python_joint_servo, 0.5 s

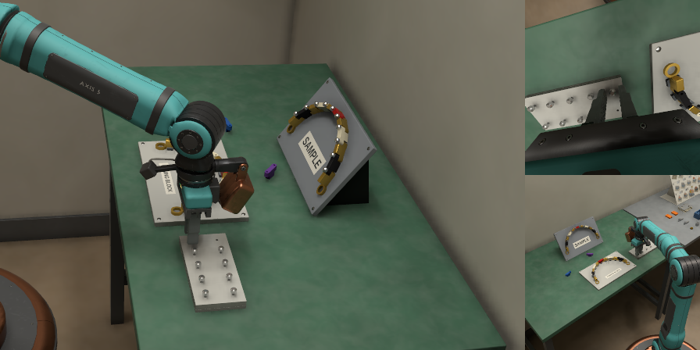R joints 11 -2 110 0 73 -28, 612 -108 38, 0 0 -100, -28 96 0, 23. Camera 738 -1436 1027, 0 84 -54, 99 6 9
arm.servo_j([0.195, -0.037, 1.914, 0.001, 1.267, -0.481])
arm.gripper.move(0.023)

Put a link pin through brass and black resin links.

arm.gripper.move(0.000)
